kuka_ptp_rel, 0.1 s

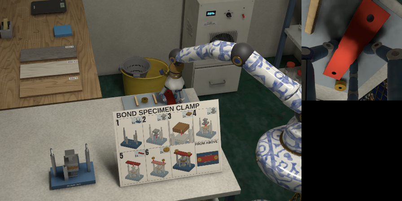R joints 26 57 -6 64 7 58 131, 589 -293 24, 2 0 -100, -96 -28 -2, 45, tips 0 -35 147, 23 18 144, -21 18 145. Torso joints 548. Base. Camera 592 1318 1362, 5 -77 -64, -100 -8 2

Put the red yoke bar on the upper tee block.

GRIP(28.6)
SET_index({index_x -2.7, index_y 0.4, index_z -1.1})
SET_middle({middle_x 2.2, middle_y 0.9, middle_z -0.8})
